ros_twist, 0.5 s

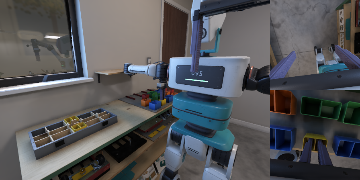R -188 -382 53, 0 0 -100, -100 0 0, 17. L 414 150 413, 0 0 -100, 0 -100 0, 128. Base. Camera 753 197 443, -69 -68 -26, -70 72 -2

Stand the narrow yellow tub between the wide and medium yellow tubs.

right_twist: {linear: {x: 0.000, y: 0.000, z: 0.019}, angular: {x: 0.00, y: 0.00, z: 0.00}}
right_gripper: {position: 0.000}
left_twist: {linear: {x: 0.000, y: 0.000, z: 0.000}, angular: {x: 0.00, y: 0.00, z: 0.00}}
left_gripper: {position: 0.128}
cmd_vel: {linear: {x: 0.000, y: 0.000}, angular: {z: 0.000}}
